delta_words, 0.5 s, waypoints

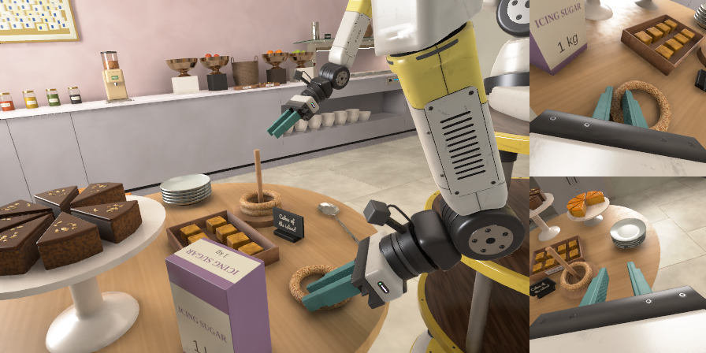R 16 191 997, -77 57 -30, -36 0 93, 36. L 54 354 437, -75 60 28, 35 0 94, 21. Camera 1021, -2 32 95, 100 7 0

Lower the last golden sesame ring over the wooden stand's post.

R right 0 tipaway 0 L left 8 up 70 away 18 cw 2 close 4
